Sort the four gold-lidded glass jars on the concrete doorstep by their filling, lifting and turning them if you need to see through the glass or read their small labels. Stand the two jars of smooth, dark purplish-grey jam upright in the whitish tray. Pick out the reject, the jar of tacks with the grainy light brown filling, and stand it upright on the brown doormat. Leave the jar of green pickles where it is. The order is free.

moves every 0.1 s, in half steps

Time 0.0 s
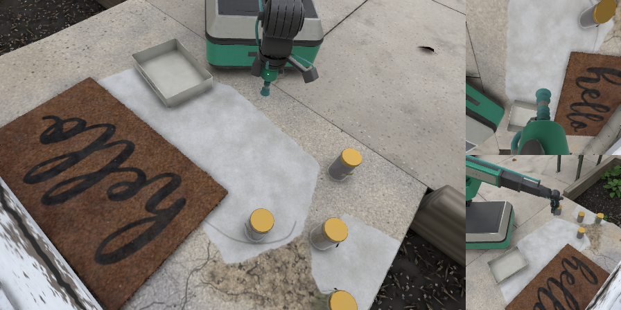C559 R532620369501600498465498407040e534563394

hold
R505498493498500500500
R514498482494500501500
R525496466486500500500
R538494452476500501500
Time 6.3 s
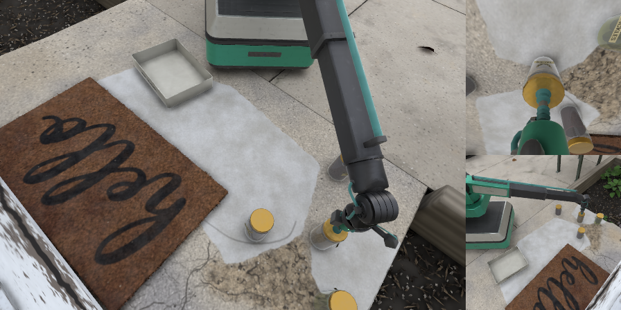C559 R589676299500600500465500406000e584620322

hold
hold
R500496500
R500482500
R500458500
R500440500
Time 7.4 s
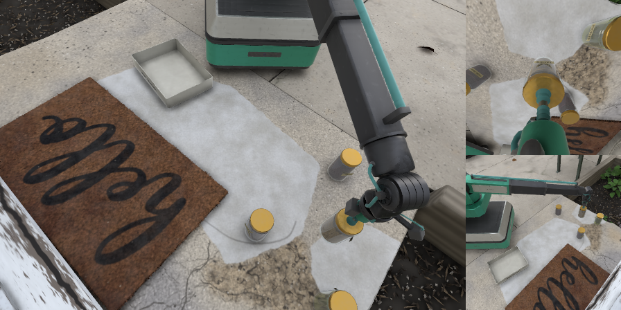C559 R589654299500600500465500406000e584601323

hold
hold
R498482500
R492464501
R477448507
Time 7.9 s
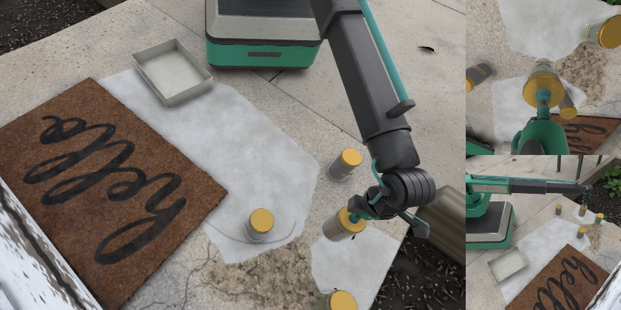C559 R587649299500600500465500406000e583597323

R457444512
R432448520
R413460527
R403476530
R403488528
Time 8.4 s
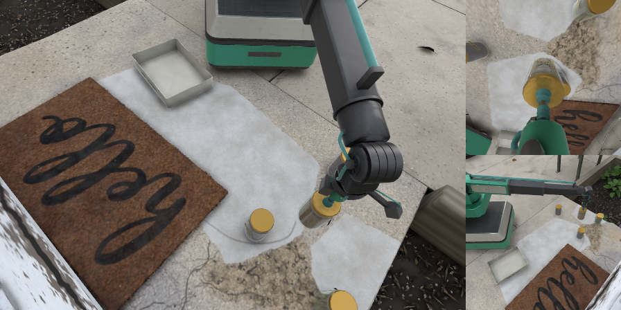C559 R566639306500600500465500406000e566587330

R401494528
R399496529
R399496529
R401496530
R403496530
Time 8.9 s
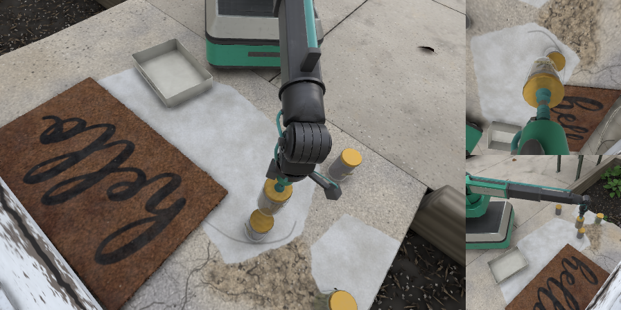C559 R538638314500600500465500406000e541586338

R401498528
R401498528
R399498531
R403496530
R399496531
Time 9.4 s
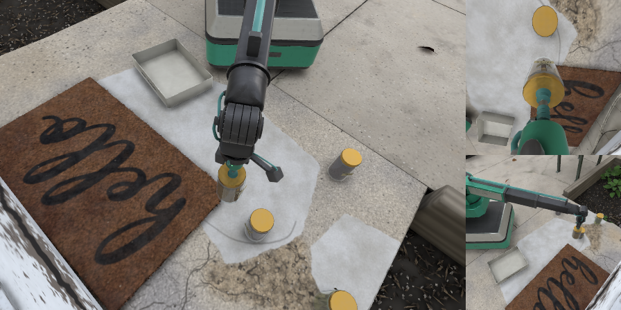C559 R511638322500600500465500406000e517586346

R399498529
R401500528
R403510528
R407522528
R415544526
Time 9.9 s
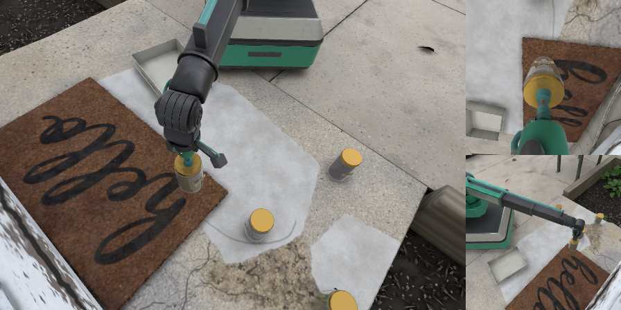C559 R484643330500600500465500406000e493589353

R428560522
R448572516
R465578511
R482572505
R492562501
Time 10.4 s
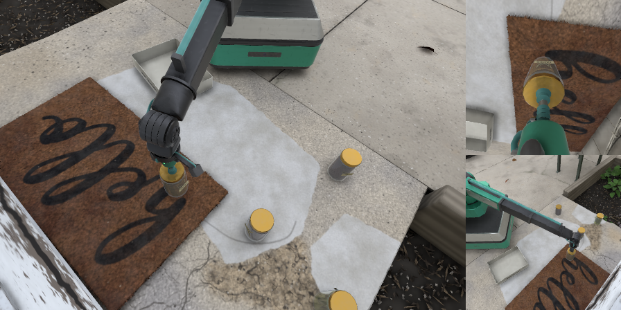C559 R473663333500600500465500406000e481607356

R498554500
R500540500
R500528500
R500520500500500500530
R500510500
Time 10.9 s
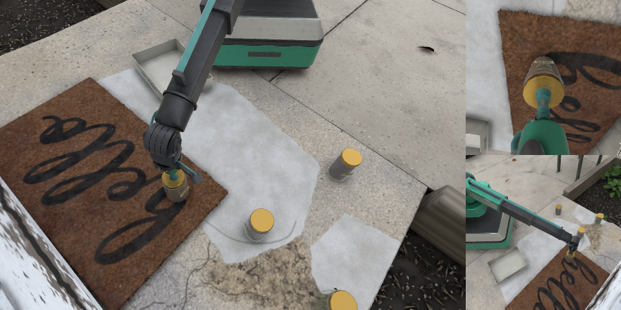C559 R473672333500600500465500406000e481616356

hold
hold
hold
hold
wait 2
R500484500
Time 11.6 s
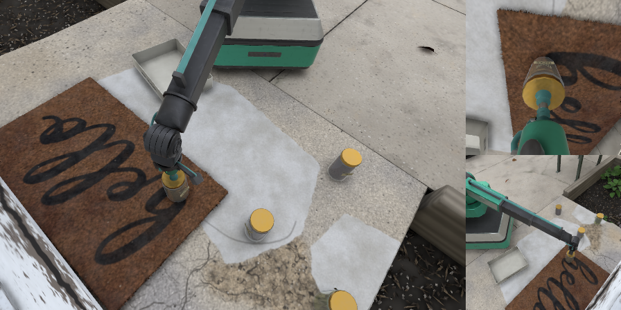C559 R473673333500600500465500406040e481617356

R502466500498500500500
R511448494488500504500
R523440489479500507500
R538446484473500508500
R551458478467500509500
